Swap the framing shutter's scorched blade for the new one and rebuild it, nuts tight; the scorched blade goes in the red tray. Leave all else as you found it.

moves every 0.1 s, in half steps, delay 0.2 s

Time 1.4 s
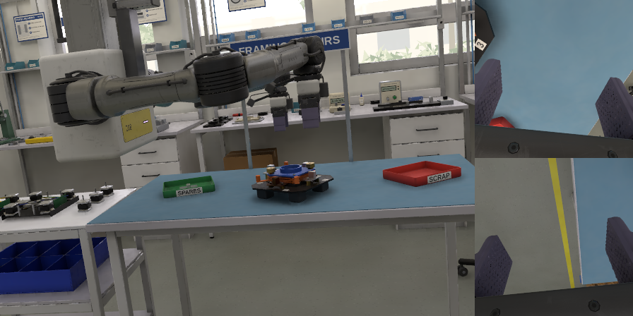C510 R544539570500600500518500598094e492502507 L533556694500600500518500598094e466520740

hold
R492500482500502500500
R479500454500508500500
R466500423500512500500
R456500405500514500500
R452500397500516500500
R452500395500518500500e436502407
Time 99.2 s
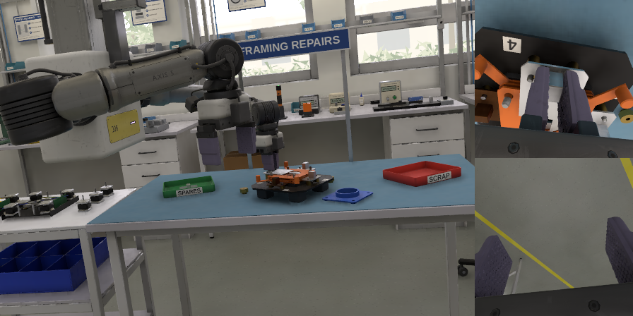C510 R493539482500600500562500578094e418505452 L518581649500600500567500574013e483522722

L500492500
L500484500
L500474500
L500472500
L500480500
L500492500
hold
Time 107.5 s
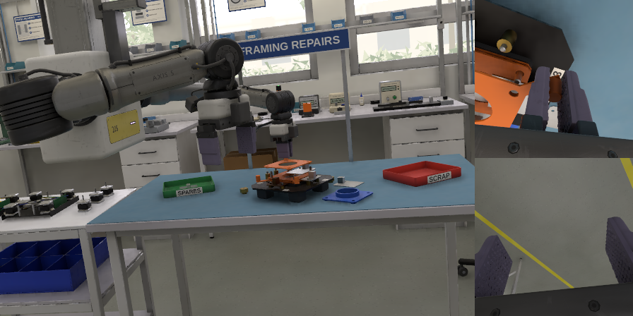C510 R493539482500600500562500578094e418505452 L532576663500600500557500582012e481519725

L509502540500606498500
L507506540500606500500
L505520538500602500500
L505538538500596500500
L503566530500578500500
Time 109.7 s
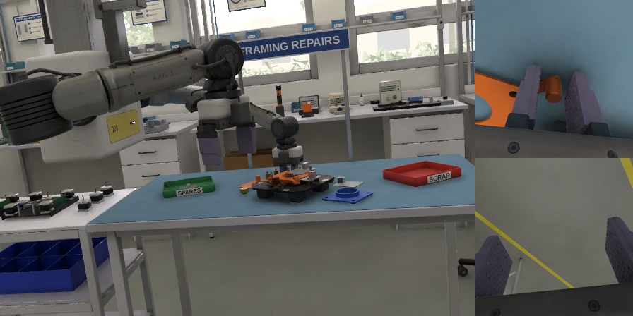C510 R493539482500600500562500578094e418505452 L535599679500600500589500455027e476523728

L500452498500496500500
L506438484500476500500
L511436466500450500500
L515444450500430500500
L517456442500418502500
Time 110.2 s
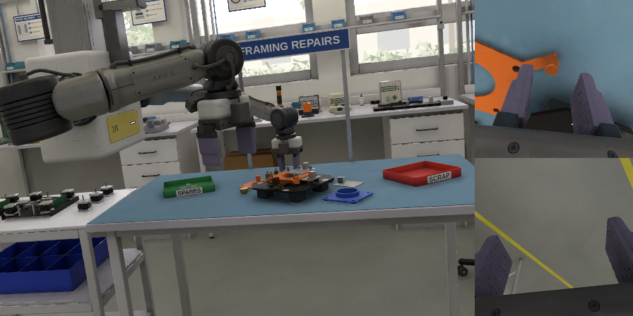C510 R493539483500600500562500578094e418505452 L535589677500600500594500466039e476521729

L517464440500414502500e535492469
L519468442500412500500
L519468442500414500500
L517472444500416500500
L513478456500434500500
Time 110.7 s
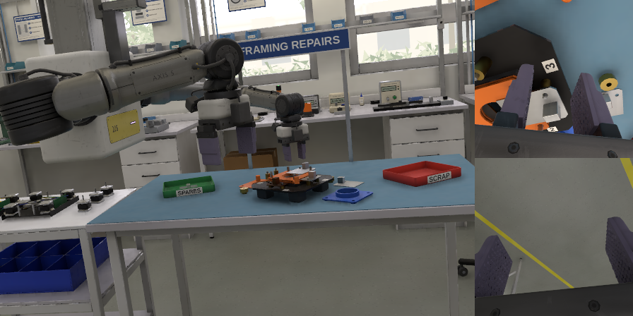C510 R493539482500600500562500578094e418505452 L540578662500600500592500539039e484519722

L509484470500454500500
L504492486500476500500
hold
L500500500
hold
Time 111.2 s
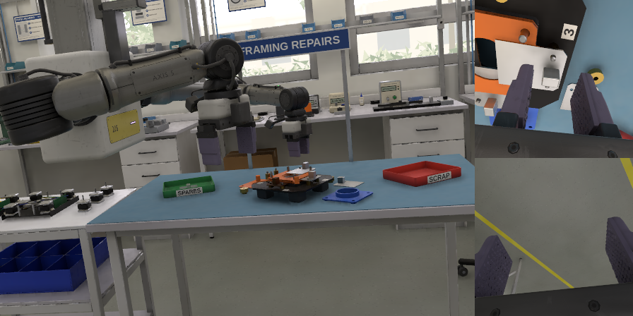C510 R493539482500600500562500578094e418505452 L542573653500600500567500575039e490519715

L502504498
L514522488
L525540477
L518544480
L506538492
L500522502
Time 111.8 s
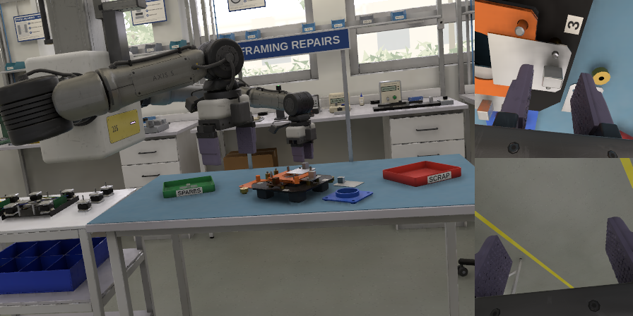C510 R493539482500600500562500578094e418505452 L546579650500600500567500574039e492521712

hold
hold
L500500498500500500460
L500500500
hold
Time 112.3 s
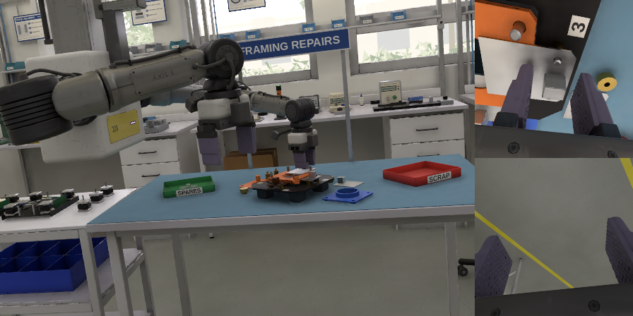C510 R493539482500600500562500578094e418505452 L546583650500600500567500574039e492524710

hold
hold
hold
hold
hold
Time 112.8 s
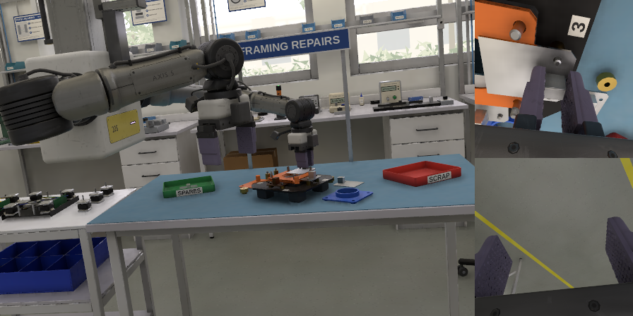C510 R493539482500600500562500578094e418505452 L546583650500600500567500574019e492524710

hold
L500492500
L500482500e500486504
L500474500e502484502
L500472500e500486504
L500480500e500488504
Le500494502
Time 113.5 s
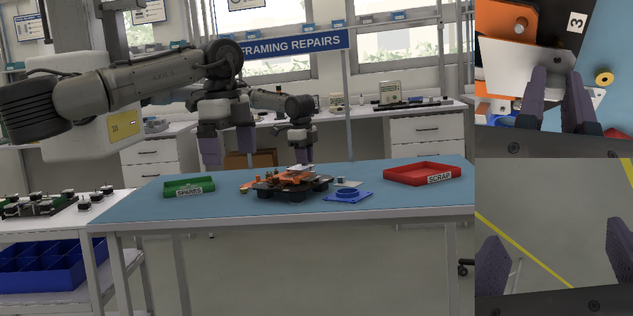C510 R493539482500600500562500578094e418505452 L546579650500600500567500574019e492522711

hold
hold
L512488514500494500500
L523478533500486500500
L541488557498476500500
L552508573500468500500
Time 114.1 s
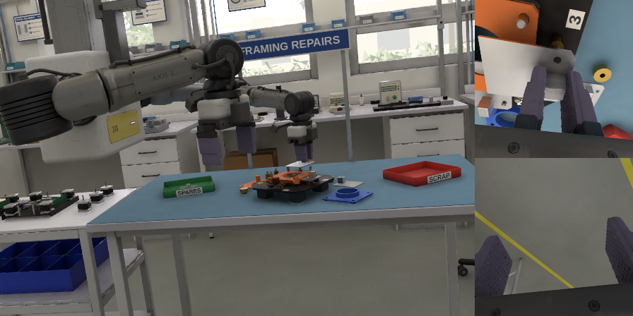C510 R493539482500600500562500578094e418505452 L547577651500600500566500575019e492520711

L556524579500464500500
L556530577500464500500
L554538575500466500500
L552548571500468498500
L545560561500472498500
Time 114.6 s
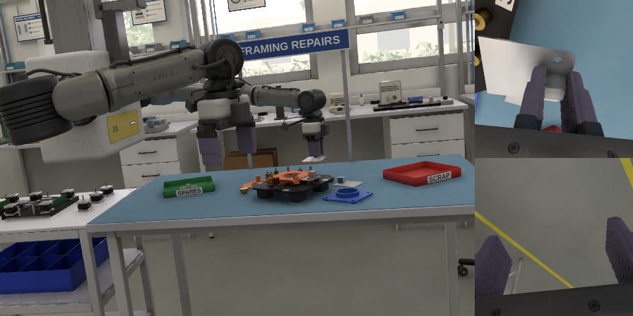C510 R493539482500600500562500578094e418505452 L559579669499600500543501590019e491521713

L535568549502478498500e513524472
L521562528502486500500
L510548510
L502532502
L500520500
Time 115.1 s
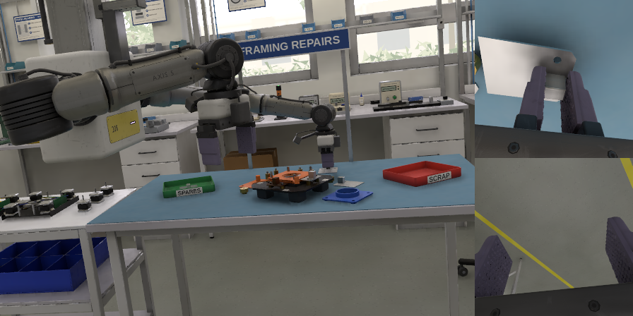C510 R493539482500600500562500578094e418505452 L570593683500600500521500598019e494527706

L500510500
hold
hold
L500502500500500500514
hold
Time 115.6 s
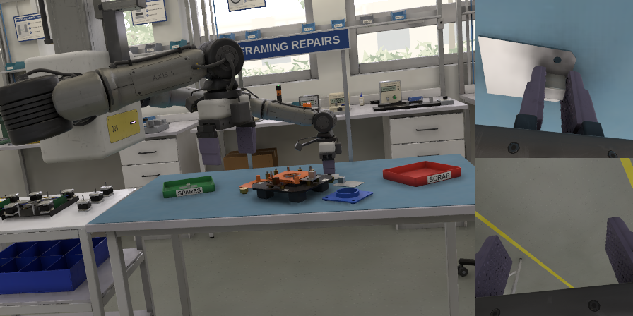C510 R493539482500600500562500578094e418505452 L570598684500600500521500598019e494529705

hold
hold
hold
hold
L498482496
L496454492
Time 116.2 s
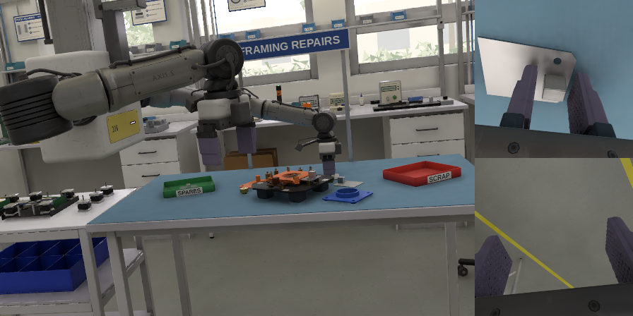C510 R493539482500600500562500578094e418505452 L570598684500600500521500598033e494530705

L487436476500498500500
L471436445500494500500
L456448419498492500500e494474520
L450462407498490500500
L448472405500490500500
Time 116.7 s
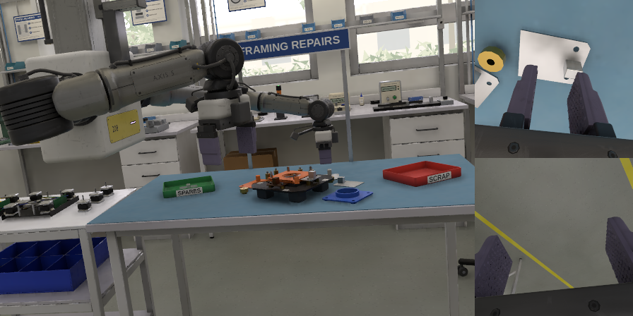C510 R493539483500600500562500578094e418505452 L566586675500600500518500598033e493525709

L446476403500490502500
L446478401500490502500
L446478401500490500500e517494476
L448478403500490500500
L448478403498490502500
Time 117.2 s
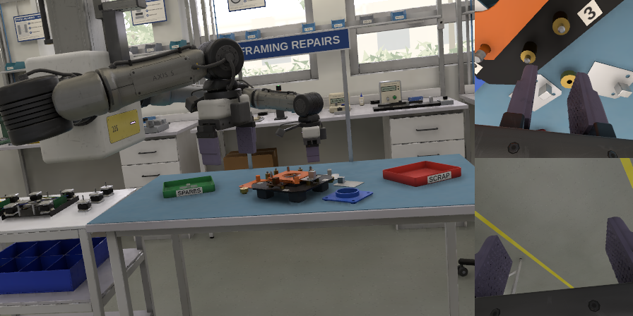C510 R493539482500600500562500578094e418505452 L552579650500600500509500600033e494523708

R500500500 L446478403498490502500
L446478403500490500500
L448482401500492500500e527498445
L448490403500492502500e527500439
L454500417500492502500
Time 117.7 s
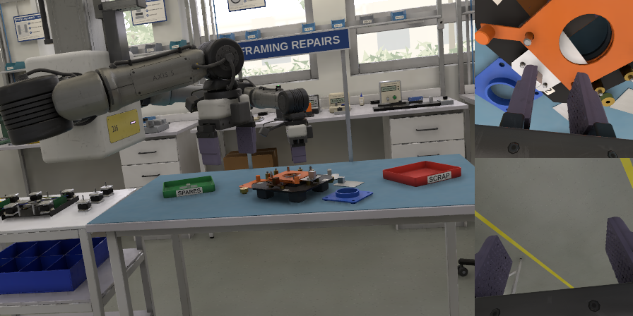C510 R493539482500600500562500578094e418505452 L538573625501600500500500600033e499522699

L467514441500494500500
L483518470498496500500
L494512490
hold
hold
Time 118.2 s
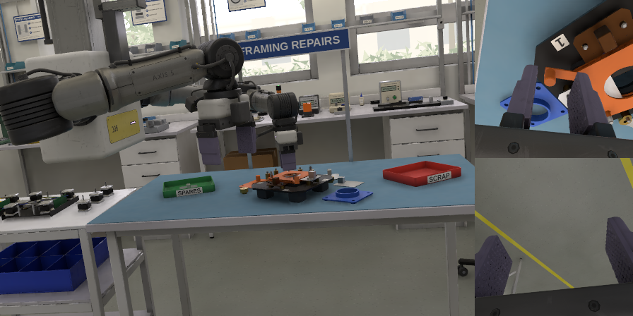C510 R493539482500600500562500578094e418505452 L529575609500600500495500600033e504524687

L500500500
L506506500
L520518500
L526530501
L524540501
L514538500
